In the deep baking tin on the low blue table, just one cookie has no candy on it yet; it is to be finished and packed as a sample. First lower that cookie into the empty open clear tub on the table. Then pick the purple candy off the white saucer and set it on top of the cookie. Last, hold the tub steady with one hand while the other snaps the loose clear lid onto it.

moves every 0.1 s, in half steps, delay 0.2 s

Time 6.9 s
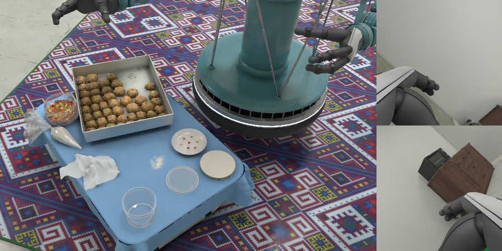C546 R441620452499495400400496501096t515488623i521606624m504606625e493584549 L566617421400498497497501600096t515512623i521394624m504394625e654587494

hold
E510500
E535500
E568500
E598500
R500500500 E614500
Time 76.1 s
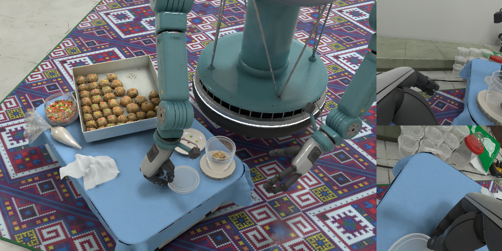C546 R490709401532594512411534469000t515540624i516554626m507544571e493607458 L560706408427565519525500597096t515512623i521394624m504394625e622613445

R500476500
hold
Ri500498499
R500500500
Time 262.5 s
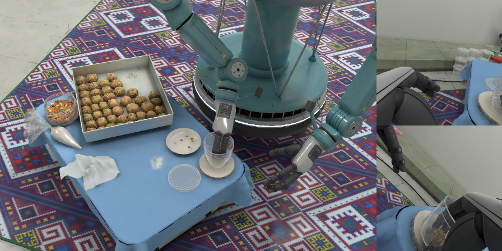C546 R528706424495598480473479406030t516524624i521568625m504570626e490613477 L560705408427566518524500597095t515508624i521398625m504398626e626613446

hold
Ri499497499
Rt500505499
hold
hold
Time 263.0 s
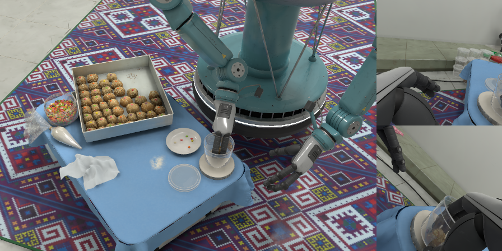C546 R528706424495598480473479406030t516524624i521568625m504570625e490613477 L560705408427566518524500597095t515508624i521398625m504398626e626613446

hold
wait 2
R499494498500502500500
R497490500500506500500
R497490500500508500500i500498500
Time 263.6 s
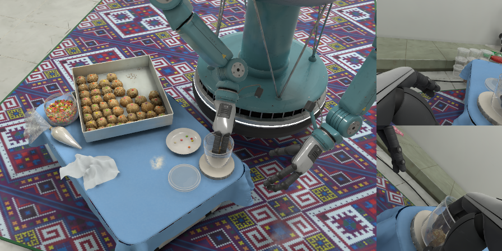C546 R528706424495598480473479406030t516524624i521568625m504570625e490613477 L560705408427566518524500597095t515508624i521398625m504398626e626613446

R497494500500508500500
R496494498500510500500
R496494498500512500500t499505499i500497499
R496494498500512500500
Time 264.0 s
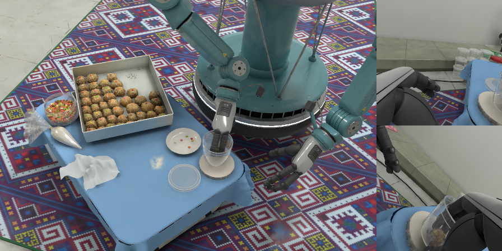C546 R527704424493598480467479408030t516524624i521568625m504570625e490613477 L560705408427566518524500597095t515508624i521398625m504398626e626613446

R495494496502514499500
R495494496502514499500t500505499
R493494498504516499500
R492494499506518498500
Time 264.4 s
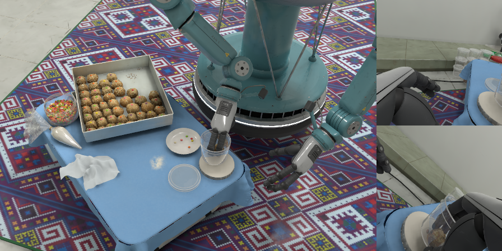C546 R526703424492598481458480412030t515524624i521568625m504570625e491613478 L560705408427566518524500597095t515508624i521398625m504398626e626613446

R492494496505520496500
R491494494505520496500
R491494494505520496500
R489492495506522495500
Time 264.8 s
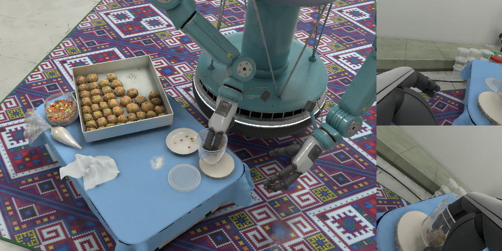C546 R524702423492599487445484418030t515524624i521568625m504570625e492613478 L560705408427566518524500597095t515508624i521398625m504398626e626613446

R489492495508524494500
R488494494508524494500
R491494494508522494500e502498489
R495496496505514496500
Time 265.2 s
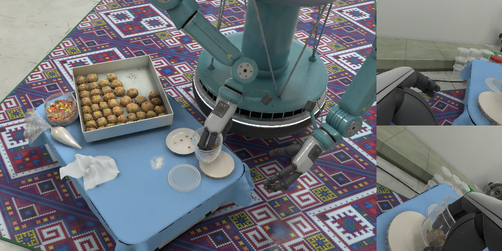C546 R522700422494600493432491427030t515524624i521568625m504570625e492613477 L560705408427566518524500597095t515508624i521398625m504398626e626613446

hold
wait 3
Rt501505499
hold
hold
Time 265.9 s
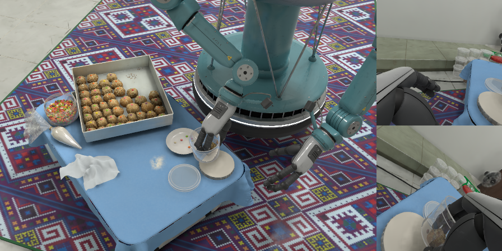C546 R522700422496600496427494432030t515524624i521568625m504570625e492613476 L560705408427566518524500597095t515508624i521398625m504398626e626613446

hold
hold
Rm501498500
hold
hold
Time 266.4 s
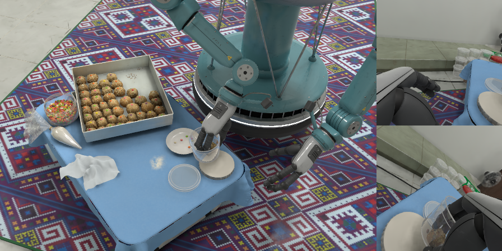C546 R522700422496600496427494432030t515524624i521568625m504570625e492613476 L560705408427566518524500597095t515508624i521398625m504398626e626613446

Rm500497499
Rm500497499
hold
hold
